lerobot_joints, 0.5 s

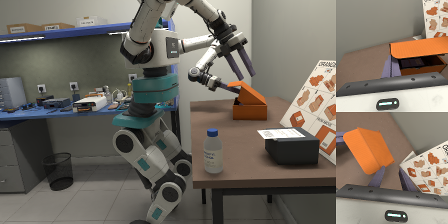R joints 134 32 -122 116 -85 57 25, 490 -103 201, 44 11 -89, 75 -59 30, 52. L joints 101 11 -134 135 -163 103 140, 461 87 97, 92 0 -39, 0 -100 1, 2. Torso joints 270. Base. Camera 492 -1135 303, -32 92 -23, 95 31 -8
{"right_j1.pos": 133.9, "right_j2.pos": 32.1, "right_j3.pos": -122.5, "right_j4.pos": 116.4, "right_j5.pos": -84.8, "right_j6.pos": 56.9, "right_j7.pos": 25.2, "right_grip.pos": 40, "left_j1.pos": 100.8, "left_j2.pos": 11.1, "left_j3.pos": -133.6, "left_j4.pos": 134.9, "left_j5.pos": -162.6, "left_j6.pos": 102.7, "left_j7.pos": 139.8, "left_grip.pos": 1, "t1.pos": 269.8, "forward.pos": 0.0, "left.pos": 0.0, "turn_left.pos": 0.0}

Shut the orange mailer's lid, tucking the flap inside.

{"right_j1.pos": 121.3, "right_j2.pos": 27.1, "right_j3.pos": -110.2, "right_j4.pos": 98.8, "right_j5.pos": -61.4, "right_j6.pos": 65.8, "right_j7.pos": -15.9, "right_grip.pos": 40, "left_j1.pos": 100.7, "left_j2.pos": 11.1, "left_j3.pos": -133.7, "left_j4.pos": 134.9, "left_j5.pos": -162.8, "left_j6.pos": 102.7, "left_j7.pos": 139.9, "left_grip.pos": 0, "t1.pos": 269.8, "forward.pos": 0.0, "left.pos": 0.1, "turn_left.pos": 0.0}
